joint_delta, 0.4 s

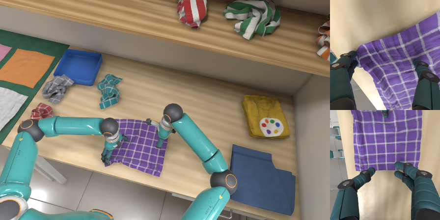R joints 96 53 -46 95 90 -101 58, 534 -115 901, -2 18 -98, 100 5 -2, 43, tips 0 -31 146, 12 29 147, -12 29 147. L joints 95 48 -64 107 -99 95 56, 468 77 796, -1 1 -100, 93 -37 -1, 126, tips 0 73 145, 12 -70 146, -12 -71 146. Torso joints 378. Base. Camera 101 -195 1842, 53 8 -84, 24 -97 6

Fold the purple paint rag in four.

R500500500500500500500501t500500500i500500500m500499500 L508502504504513512500495t500495501i500501500m500501500 B500500500
